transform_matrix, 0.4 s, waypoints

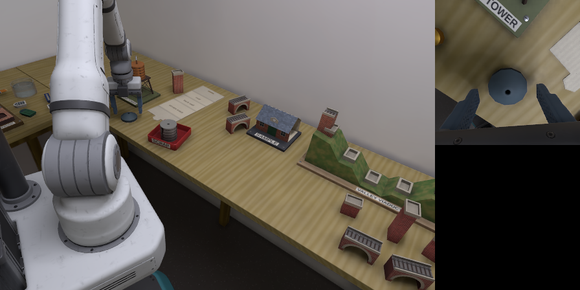R 285 466 836, 0 0 -100, 90 -44 1, 76. Base. Camera 24 -453 1430, 46 63 -63, 84 -55 6
matrix: 0.436 0.900 0.005 0.285 0.900 -0.436 -0.004 0.466 -0.002 0.006 -1.000 0.836; gripper: 0.076
base: 0.000 0.000 0.000

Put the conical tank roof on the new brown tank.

matrix: 0.436 0.900 0.005 0.285 0.900 -0.436 -0.003 0.466 -0.001 0.006 -1.000 0.814
